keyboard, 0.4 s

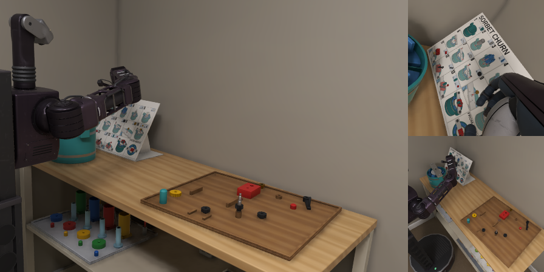R -369 311 1730, -7 100 2, -3 -2 100, 18, tips 14 18 90, 14 60 92, 5 36 62, -8 34 55, -18 33 50. Base. Camera 547, 2 22 97, 100 -7 0

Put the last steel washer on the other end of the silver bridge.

> d71 f25 s51 k1 e14 thumb 0 -1 0 index 0 1 -1
